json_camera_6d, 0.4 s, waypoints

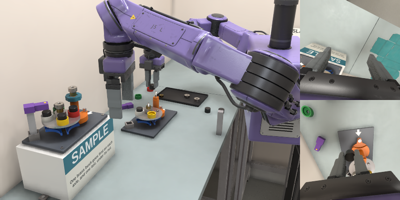R 9 -68 1414, 1 91 41, 92 15 -35, 24. L -67 9 794, 2 91 40, -20 40 -90, 94. Base. Camera 653, -1 -91 -41
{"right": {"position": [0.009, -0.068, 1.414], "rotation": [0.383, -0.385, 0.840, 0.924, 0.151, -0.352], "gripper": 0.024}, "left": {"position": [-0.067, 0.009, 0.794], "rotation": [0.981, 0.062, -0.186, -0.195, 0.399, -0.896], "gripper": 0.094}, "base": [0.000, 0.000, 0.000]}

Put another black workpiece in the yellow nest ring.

{"right": {"position": [0.009, -0.029, 1.300], "rotation": [-0.159, -0.405, 0.900, 0.987, -0.074, 0.142], "gripper": 0.015}, "left": {"position": [-0.066, 0.009, 0.793], "rotation": [0.981, 0.068, -0.183, -0.195, 0.400, -0.895], "gripper": 0.094}, "base": [0.000, 0.000, 0.000]}
